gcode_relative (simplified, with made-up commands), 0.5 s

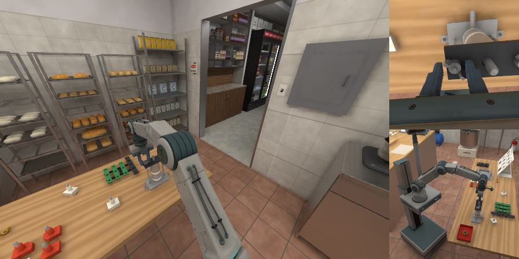R 634 242 193, -1 1 -100, 42 -91 -1, 33. Base. Camera 11 125 697, 85 -24 -46, -27 -96 0

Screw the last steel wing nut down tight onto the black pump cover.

G91 G1 X0.5 Y-0.4 Z-0.5 A0.0 B0.0 C0.0 S0.2
